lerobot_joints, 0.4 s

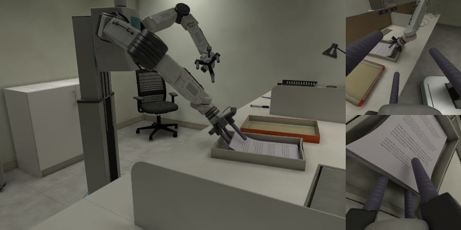R joints 71 54 65 106 -6 67 0, 630 -296 32, 67 -15 -73, 70 -21 68, 55. L joints 122 45 24 115 58 -51 59, 509 56 311, 2 -97 -22, -98 -7 21, 116. Torso joints 767. Camera 484 -1407 462, -12 96 -27, 99 12 -2
{"right_j1.pos": 71.2, "right_j2.pos": 54.5, "right_j3.pos": 65.2, "right_j4.pos": 106.5, "right_j5.pos": -6.3, "right_j6.pos": 66.6, "right_j7.pos": 0.1, "right_grip.pos": 47, "left_j1.pos": 121.9, "left_j2.pos": 45.1, "left_j3.pos": 23.8, "left_j4.pos": 115.3, "left_j5.pos": 57.6, "left_j6.pos": -51.5, "left_j7.pos": 59.4, "left_grip.pos": 100, "t1.pos": 767.1}

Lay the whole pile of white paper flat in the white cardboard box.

{"right_j1.pos": 72.5, "right_j2.pos": 57.7, "right_j3.pos": 64.8, "right_j4.pos": 114.3, "right_j5.pos": -8.7, "right_j6.pos": 72.3, "right_j7.pos": -1.7, "right_grip.pos": 57, "left_j1.pos": 122.1, "left_j2.pos": 45.1, "left_j3.pos": 23.7, "left_j4.pos": 115.3, "left_j5.pos": 57.5, "left_j6.pos": -51.5, "left_j7.pos": 59.5, "left_grip.pos": 100, "t1.pos": 766.0}
